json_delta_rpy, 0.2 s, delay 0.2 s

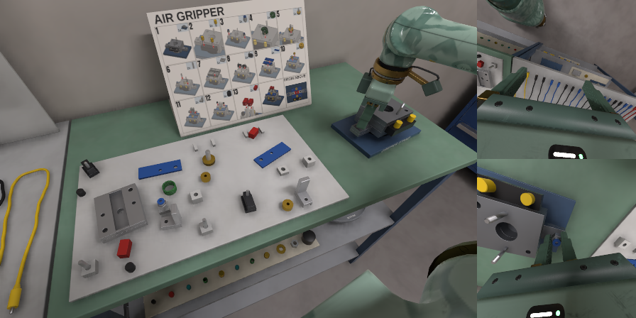R 416 -538 927, 1 0 -100, -49 87 0, 18. L 268 411 1123, 0 0 -100, 0 100 0, 110. Base. Head -29 49. Camera 159 -37 1310, 58 -32 -75, -48 -88 0

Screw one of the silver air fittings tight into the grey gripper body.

{"right": {"position": {"x": -0.5, "y": -0.1, "z": -0.1}, "rotation": {"roll": 0.2, "pitch": 0.2, "yaw": -23.2}, "grip": 0.00}}
